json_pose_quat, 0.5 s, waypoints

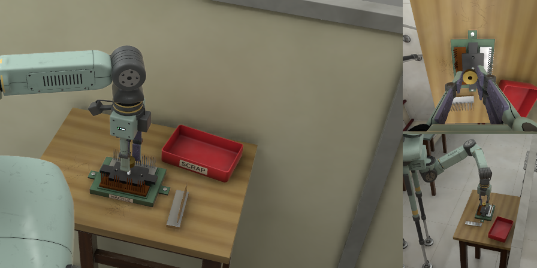R 604 -282 88, 0 0 -100, 94 -35 0, 28. Base. Camera -457 -253 1065, 75 -13 -65, -12 -99 7
{"arm": {"position": [0.604, -0.282, 0.088], "rotation": [0.002, 0.822, 0.570, 0.001], "gripper": 0.028}, "base": [0.000, 0.000, 0.000]}

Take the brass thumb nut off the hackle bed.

{"arm": {"position": [0.557, -0.270, 0.099], "rotation": [0.000, 0.972, 0.236, -0.001], "gripper": 0.022}}
